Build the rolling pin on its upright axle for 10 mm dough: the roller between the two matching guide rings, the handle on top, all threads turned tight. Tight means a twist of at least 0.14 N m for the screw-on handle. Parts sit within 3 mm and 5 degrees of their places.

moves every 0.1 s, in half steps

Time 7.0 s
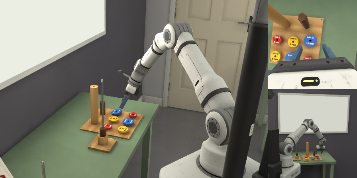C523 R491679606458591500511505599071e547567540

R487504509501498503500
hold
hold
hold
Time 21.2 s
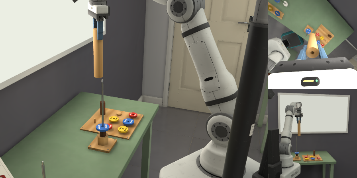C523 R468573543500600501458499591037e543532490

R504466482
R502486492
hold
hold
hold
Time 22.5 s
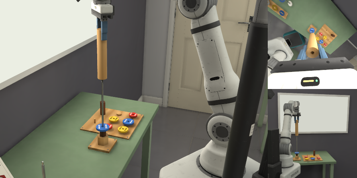C523 R473573534500600500458500591037e551528483

R500524500
R500536500
R500558500
R500580500
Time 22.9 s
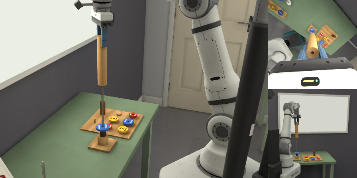C523 R473581534500600501458500591037e552527483

R500594500
R500600500
R500602500
R500602500
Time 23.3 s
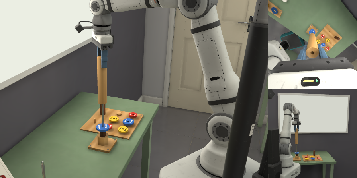C523 R473603534500600500458500591037e551528483

R500602500
R501596498
R500580500
R500560500
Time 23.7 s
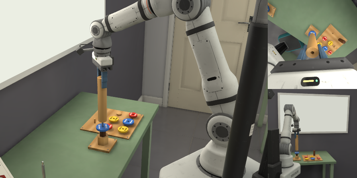C523 R473623534500600500458500591037e546530486

R500538500
R501522498
R501508498
hold
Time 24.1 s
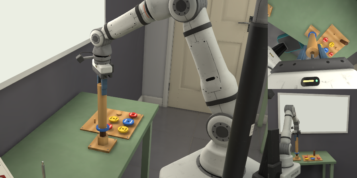C523 R473629534500600501458500591037e545531487

R500500500
hold
R500500500500500500534
hold
hold
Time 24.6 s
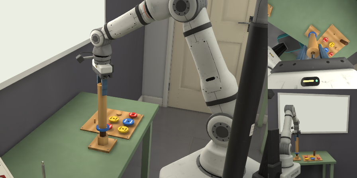C523 R473629534500600501458500591045e544531487

hold
hold
hold
R502500501
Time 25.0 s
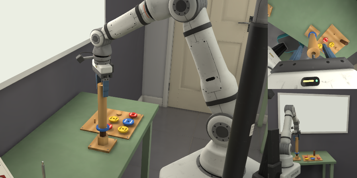C523 R473629534500600501458500591071e545531487

R511498505
R525496512
R549492522
R566496534
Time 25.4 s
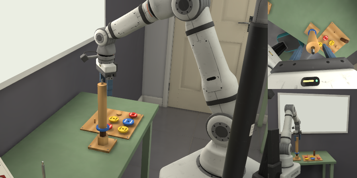C523 R477629535500600501458500591071e548530487

R566518548500498500500
R556548558500494500500
R538572563498492499500
R527582562498492499500
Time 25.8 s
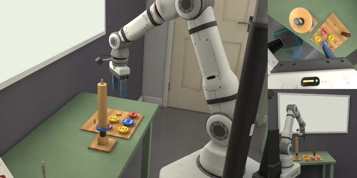C523 R490637548500600500455500589071e550531493

R521586562501492498500
R520586559503492499500
R520586559502492501500
R519586561500492500500
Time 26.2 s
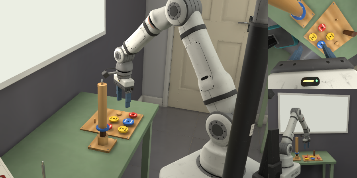C523 R495656561500600500450500586071e544539506

R519586561500492500500
R520584559502492501500
R519578556502494501500
R517568548500494500500
